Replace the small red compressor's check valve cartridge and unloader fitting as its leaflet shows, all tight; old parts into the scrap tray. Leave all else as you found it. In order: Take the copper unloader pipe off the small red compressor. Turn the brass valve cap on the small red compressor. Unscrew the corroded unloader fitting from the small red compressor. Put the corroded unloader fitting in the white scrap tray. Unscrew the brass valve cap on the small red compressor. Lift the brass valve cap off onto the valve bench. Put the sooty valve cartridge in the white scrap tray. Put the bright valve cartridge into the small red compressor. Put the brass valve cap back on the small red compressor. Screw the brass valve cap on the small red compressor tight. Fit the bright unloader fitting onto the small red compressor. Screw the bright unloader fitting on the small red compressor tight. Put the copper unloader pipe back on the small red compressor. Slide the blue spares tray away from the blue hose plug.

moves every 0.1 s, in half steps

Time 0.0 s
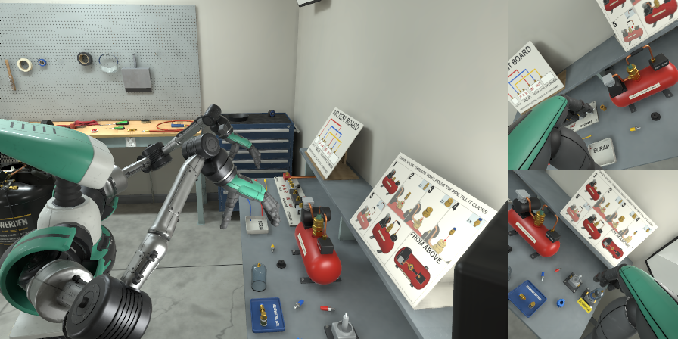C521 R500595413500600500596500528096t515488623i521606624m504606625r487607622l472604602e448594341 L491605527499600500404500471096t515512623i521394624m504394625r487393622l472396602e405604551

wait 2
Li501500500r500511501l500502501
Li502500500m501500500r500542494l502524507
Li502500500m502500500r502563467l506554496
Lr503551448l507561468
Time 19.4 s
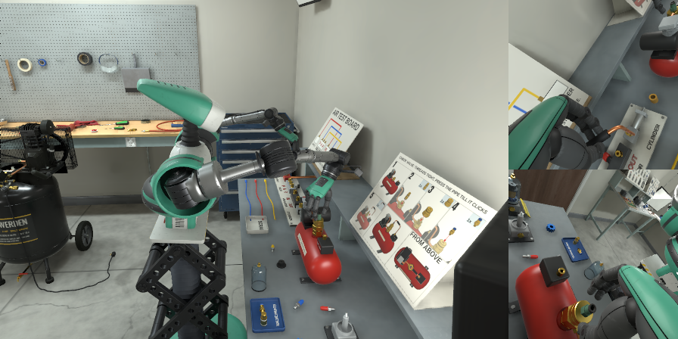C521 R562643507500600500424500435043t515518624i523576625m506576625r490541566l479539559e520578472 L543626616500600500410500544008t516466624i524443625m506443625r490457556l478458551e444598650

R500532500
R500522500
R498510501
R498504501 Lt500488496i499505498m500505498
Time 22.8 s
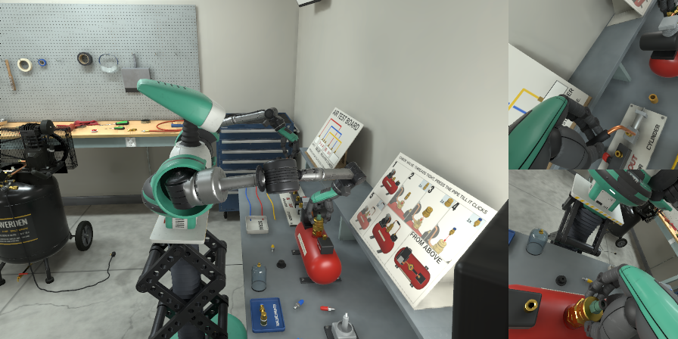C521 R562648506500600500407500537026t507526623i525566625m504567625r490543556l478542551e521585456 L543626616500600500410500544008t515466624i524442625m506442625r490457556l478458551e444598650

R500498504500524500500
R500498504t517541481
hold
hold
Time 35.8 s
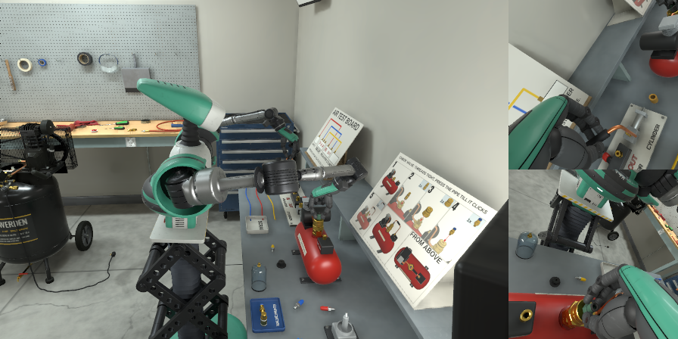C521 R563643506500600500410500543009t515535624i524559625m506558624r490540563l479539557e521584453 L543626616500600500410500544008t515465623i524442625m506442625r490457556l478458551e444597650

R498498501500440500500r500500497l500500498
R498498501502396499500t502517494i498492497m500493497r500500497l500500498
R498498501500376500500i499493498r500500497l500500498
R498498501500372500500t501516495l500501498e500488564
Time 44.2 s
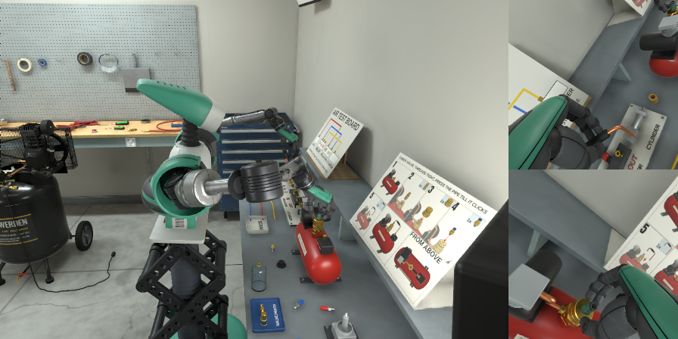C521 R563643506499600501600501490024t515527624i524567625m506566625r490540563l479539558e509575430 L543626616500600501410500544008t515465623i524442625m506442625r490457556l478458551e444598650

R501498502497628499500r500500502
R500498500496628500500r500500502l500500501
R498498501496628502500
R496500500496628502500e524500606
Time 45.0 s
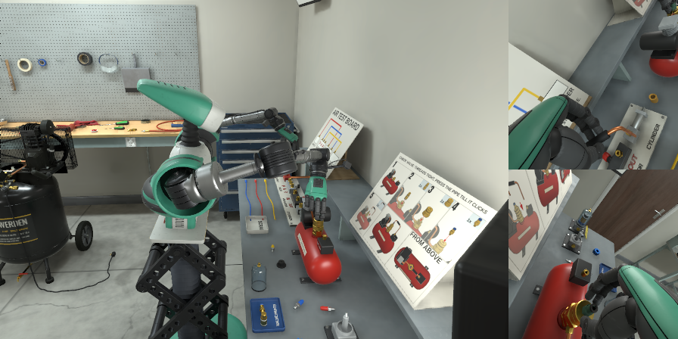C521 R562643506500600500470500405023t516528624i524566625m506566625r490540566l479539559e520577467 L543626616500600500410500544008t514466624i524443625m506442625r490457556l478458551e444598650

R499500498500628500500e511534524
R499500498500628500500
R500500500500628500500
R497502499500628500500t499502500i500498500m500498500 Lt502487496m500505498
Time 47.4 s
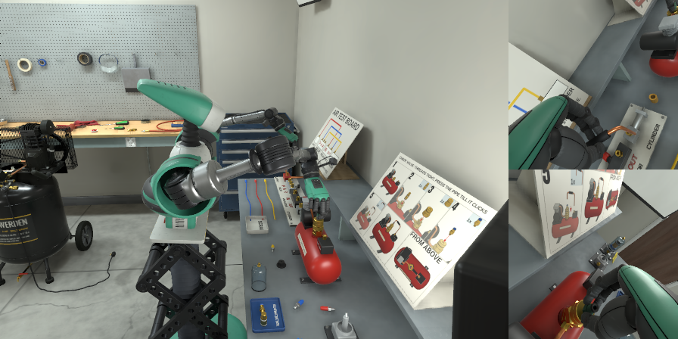C521 R563643507500600500539500408009t516533624i524557625m506558625r490541558l479541552e517570458 L543626616500600500410500544008t515466624i524443625m506442625r490457556l478458551e444598650

R498500496500370500500
R498500496502370499500
R498500495503372501500t498514496r500501499
R499500494503374501500e451520388
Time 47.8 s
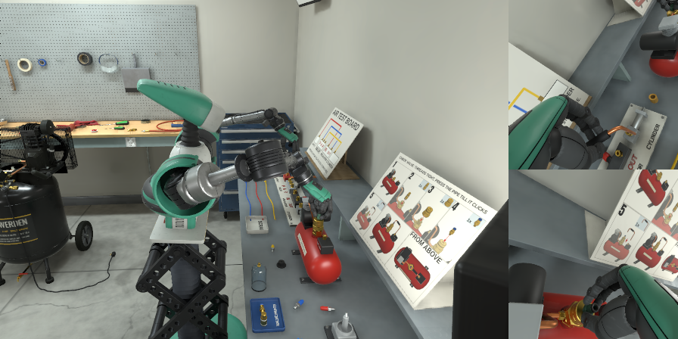C521 R563643507499600499596501473009t516533624i524557625m506558625r490542557l478542551e510568437 L543626616500600500410500544008t515466624i524443625m506442625r490457556l478458551e444598650

R500500496503380501500
R500500496504388498500
R500500496504398498500
R500500496504408500500
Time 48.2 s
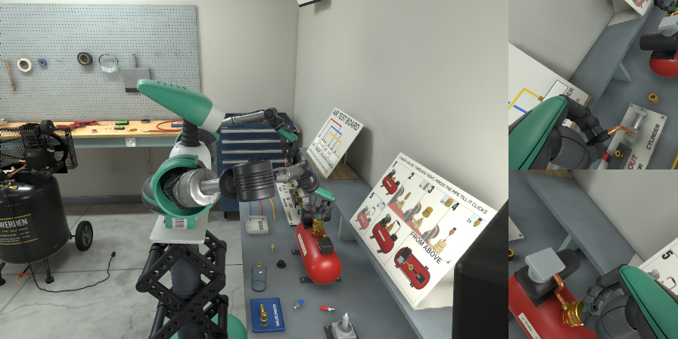C521 R562643507500600499587501549009t516534624i524557625m506558625r490542556l478542551e503574422 L543626616500600500410500544008t515466624i524443625m506442625r490457556l478458551e444598650

R503500497504420500500t498510497i499496499m500495498
R503500497504452498500t500503499i500499499m500498499
R503500497502482499500t500499500i500501500m500501500
Rt500498500i500501500
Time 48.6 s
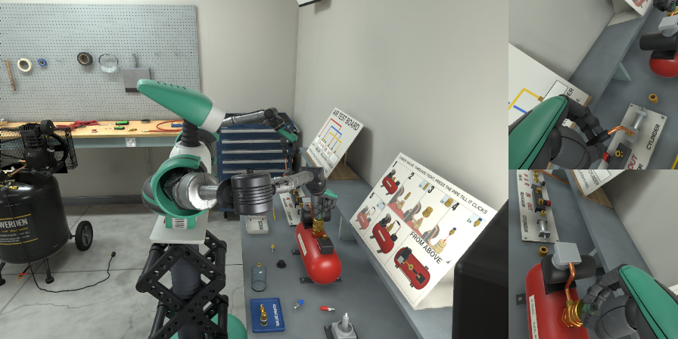C521 R562643506500600499564500577011t517533624i524559625m506559625r490542556l478542551e502579418 L543626616500600500410500544008t515466624i524443625m506442625r490457556l478458551e444598650

R502500499501510502500t499498500i500501500m500502500
R501500497500540500500t499498500i500502500m500502500
R497500499500570500500t499495500i500506500m500506500r500499502l500499501e507496510
R498498501500588500500t499496500i499507500r500500504l500498503 Li499505499
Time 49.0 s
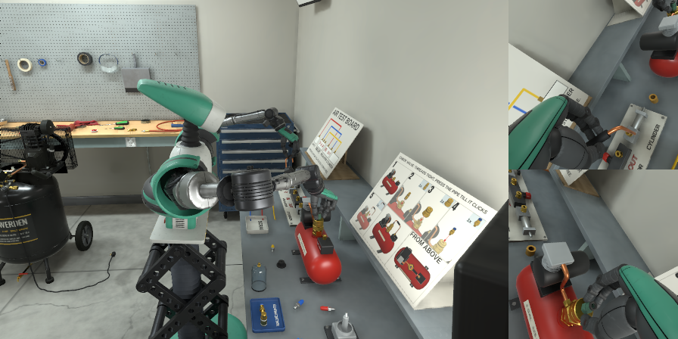C521 R563643506499600499581501559017t516530625i525562625m506562625r490542557l478542551e502578419 L543626616500600500410500544008t515466624i524443625m506442625r490457556l478458551e444598650

R499498503500602500500t500498500r500499503l501497504
R501498502499612498500i499502500r500499506l501499505
R499500503497620499500
R501500502497624499500i500499500m501501500r500499504l500500503
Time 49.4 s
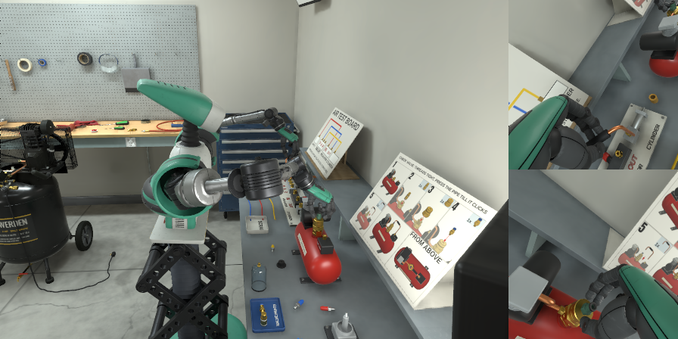C521 R563643506499600501599501488024t515527625i523567625m506566625r490540563l479539557e509574430 L543626616500600501410500544008t516466624i524442626m506442625r490457556l478458551e444598650

R499498503497628499500r500500502
R498498501496628500500r500500502l500500502
R498500501496628502500e535508605
R498502501497628503500e522498606
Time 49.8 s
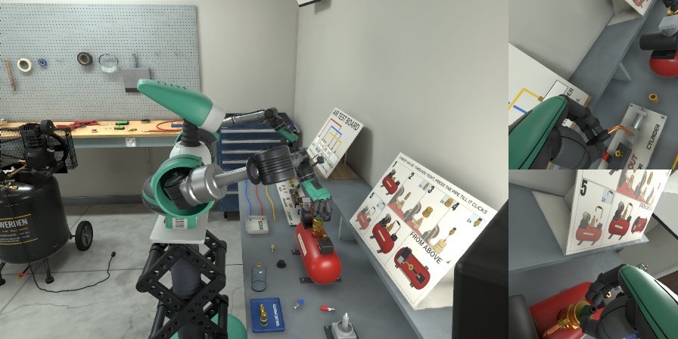C521 R563642506501600501554500416024t515528625i524566625m507566625r490540566l478539559e517574451 L543626616500600501410500544008t516466624i524442626m506442625r490457556l478458551e444598650

R498500501498628501500e514502595
R497496503498628501500
R496500502498628501500
R498500501501628502500
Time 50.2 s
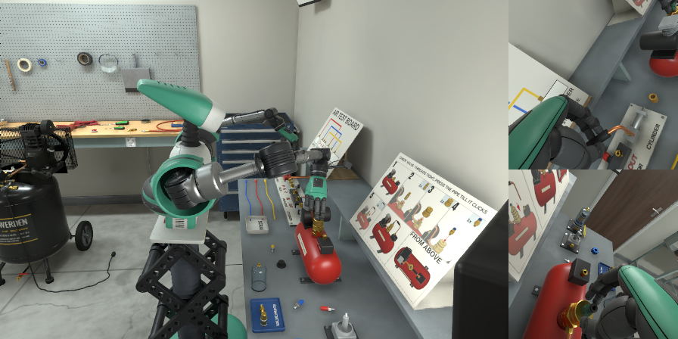C521 R562642506501600500468500405024t515528625i524566625m507566625r490540566l478539559e520578467 L543626616500600500410500544008t516466624i524442626m506442625r490457556l478458551e444598650

R500500500500628500500e509532524
R500500500500628500500
R500500500500626500500
R499502498500626500500t500503500i500498500m500497500
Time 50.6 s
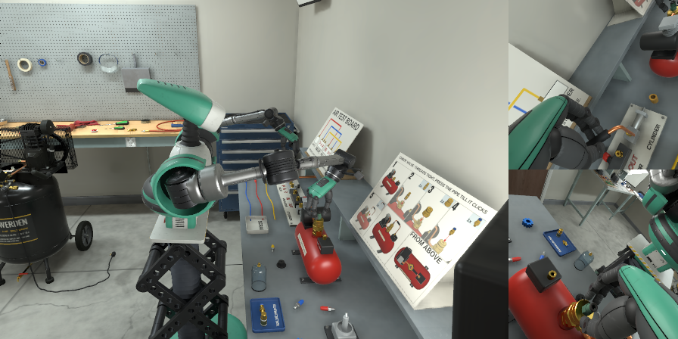C521 R562642507501600499406500465024t515528625i524566625m507566625r490540566l478539559e522584468 L543626616500600500410500544008t516466624i524442626m506442625r490457556l478458551e444598650

R501500497500628500500t500506500i500496500m500495500
R501498497502620499500i500496500m500495500e487488409 Le500502500
R499498498503580501500t499505500i500496500m500495500 Li498507497
Rt500505500i500496500m500495500
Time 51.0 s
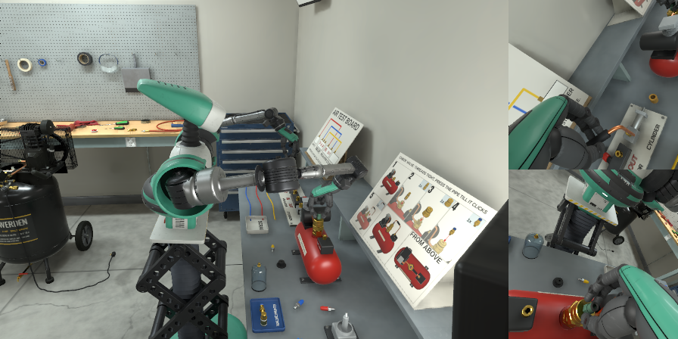C521 R563643506500600499409500540014t515533625i524562625m507562626r490540566l478539559e521583454 L543626616500600500410500544008t516466624i524442625m506442625r490457556l478458551e444598650

R498500501502506499500t500505500i500496500m500499500
Rt500500499i500495500
Rt500500499i500495500
R498500501502472499500t500506499i500499500m499497499
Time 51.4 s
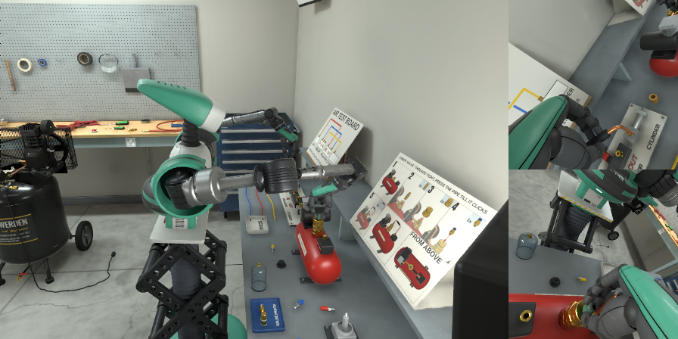C521 R563643506500600500410500543012t515533625i524557626m507561626r490540566l478539559e520583453 L543626616500600500410500544008t516466624i523442625m506442625r490457556l478458551e444598650

R500500500502426499500t500512497i499498499m499494498r500500498l501500499
R501500502500388500500t501515496i499497498m499493497r500500497l501500497
R500500504500372500500t501515495i499495498
R497498503500370500500t500516495m500493497r500500497l501500497e496480559
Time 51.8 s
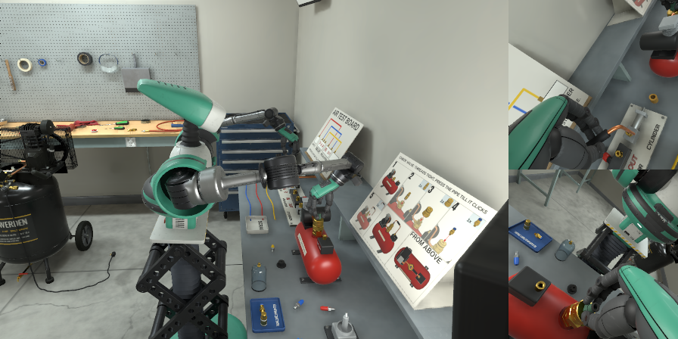C521 R563643506501600501402501480008t517536625i524558625m506560625r490540563l479539557e522585465 L543626616500600500410500544008t516466624i523442625m506442625r490457556l478458551e444598650

R496498502500370500500i499494498r500500497
R496498500498370501500l500500498
R496498500498370501500r500500497l500500498
R497498499500370500500
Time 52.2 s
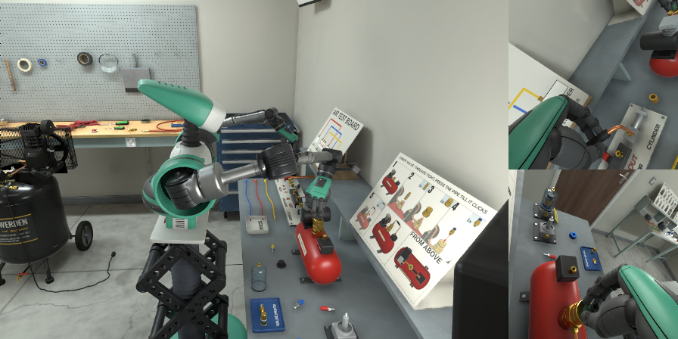C521 R563643507500600501455501411008t517535625i524557625m506559625r490540560l479540555e520578469 L543626616500600500410500544008t516466624i523442625m506442625r490457556l478458551e444598650

R497500497500370500500t498516495r500501497l500501498e481452454
R497500497500370500500
R498500495500370500500 Lt501487495i499506498m500504498
R498500495500370500500t498516494r500501498l500501498e469468413 L499498498
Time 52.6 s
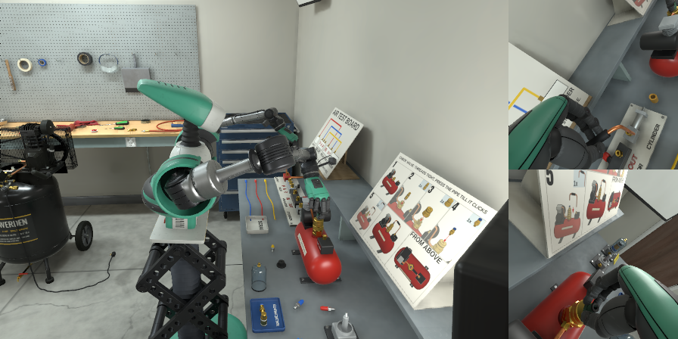C521 R563642507500600501551501414008t517535625i524557625m506559625r490541558l479541552e515568453 L543626616500600500410500544008t516465623i523442625m507442625r490457556l478458551e444598650

R498500495500372500500
R498500495500372500500
R499500494503370501500t497516495r499502499
R499500494503374501500e453524387
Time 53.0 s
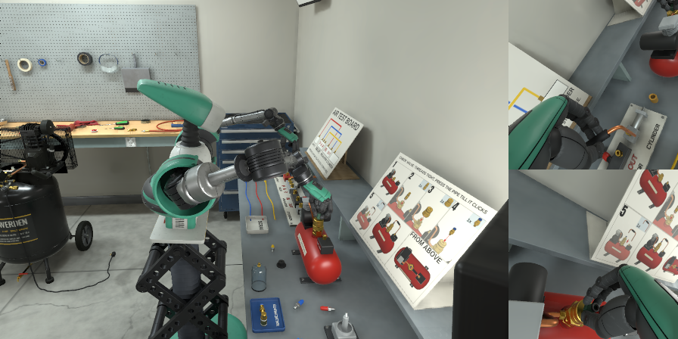C521 R562642507499600500597501475008t517535625i524557625m506559625r490542556l478541551e509568437 L543626616500600500410500544008t515465623i523442625m507442625r490457556l478458551e444598650

R499500494502380499500
R502500495501388497500
R502500495504398498500
R504500494504408498500
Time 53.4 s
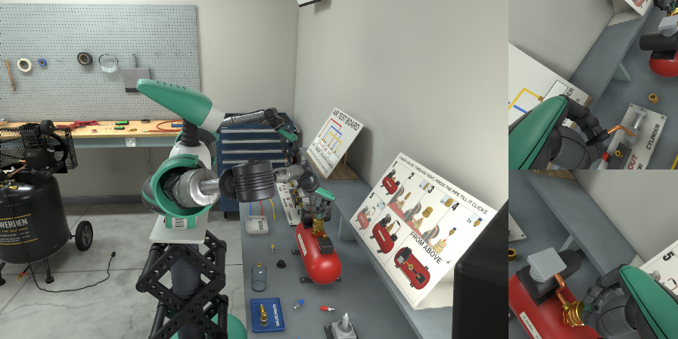C521 R562642507499600499582501557008t516536625i524557625m506560625r490543556l478541551e502577420 L543626616500600500410500544008t515465623i523442625m507442625r490457556l478458551e444598650

R505500496504424498500t498510496i499496498m500495498
R505500496502456499500t500502500i500499500m500499500
Rt500499500i500501500m500501500
Rt500499500i500501500
